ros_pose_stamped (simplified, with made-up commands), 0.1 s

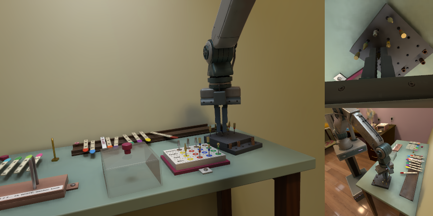R 671 118 51, 0 0 -100, -15 -99 0, 5. Camera -25 176 232, 97 16 -16, 15 -99 -8
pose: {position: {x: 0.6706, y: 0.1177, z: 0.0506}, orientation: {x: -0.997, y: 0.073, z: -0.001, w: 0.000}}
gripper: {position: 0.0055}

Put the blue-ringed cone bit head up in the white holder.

pose: {position: {x: 0.6707, y: 0.1178, z: 0.0695}, orientation: {x: -0.997, y: 0.073, z: -0.001, w: 0.000}}
gripper: {position: 0.0000}
